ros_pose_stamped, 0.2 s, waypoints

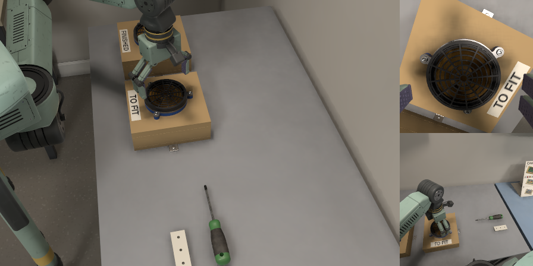R 542 -26 136, 0 0 -100, -100 5 0, 120. Base. Camera 124 -688 873, 40 50 -77, 78 -63 0
pose: {position: {x: 0.5418, y: -0.0263, z: 0.1359}, orientation: {x: 0.689, y: -0.725, z: 0.001, w: 0.001}}
gripper: {position: 0.1200}
base: {forward: 0.0000, left: 0.0000, turn_left: 0.000}

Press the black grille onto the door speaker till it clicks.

pose: {position: {x: 0.5290, y: -0.0262, z: 0.1729}, orientation: {x: 0.685, y: -0.728, z: -0.001, w: 0.000}}
base: {forward: 0.0000, left: 0.0001, turn_left: 0.000}
